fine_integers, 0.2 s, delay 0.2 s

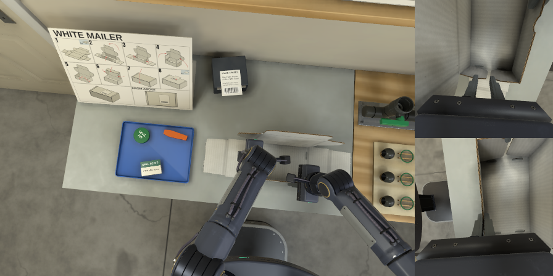R 458 -69 56, 1 24 -97, 100 -1 1, 3. L 533 85 77, 17 0 -99, -99 2 -17, 26. Base. Camera 427 214 1078, 15 1 -99, 9 -100 0
45787,-6873,5555,-21063,-20818,-2646,267,53331,8468,7673,-21158,21542,-1810,2615,0,0,0

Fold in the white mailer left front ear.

45752,-7283,7376,-21059,-20807,-2629,1367,53375,8466,6597,-21242,21580,-1643,2800,-5,-2,-2
